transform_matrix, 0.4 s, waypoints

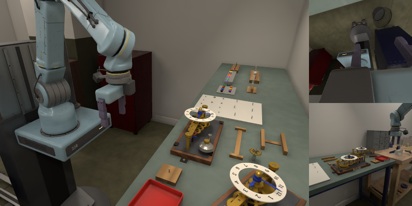R 471 -97 203, 0 0 -100, 0 -100 0, 72. Base. Camera 781 -530 461, -39 83 -41, 91 42 0
matrix: 1.000 0.001 -0.002 0.471 0.001 -1.000 -0.001 -0.097 -0.002 0.001 -1.000 0.203; gripper: 0.072
base: 0.000 0.000 0.000

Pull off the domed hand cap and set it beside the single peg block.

matrix: 1.000 -0.004 0.001 0.548 -0.004 -1.000 -0.001 0.035 0.001 0.001 -1.000 0.181; gripper: 0.032
